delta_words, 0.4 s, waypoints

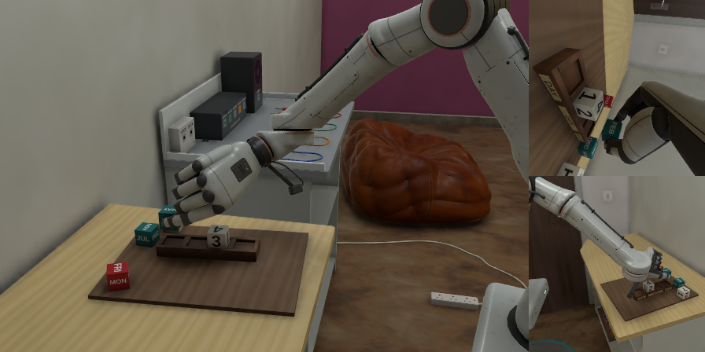R -183 470 947, -85 51 16, -21 -3 -98, 18, tips 21 38 177, 21 91 178, 9 64 89, -15 60 79, -31 59 72. Camera 562, -1 38 93, 100 2 0

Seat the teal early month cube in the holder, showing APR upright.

R down 22 away 5 tipaway 1 ccw 4 close 15t501513497i502488497m500500500r500500500l501500501
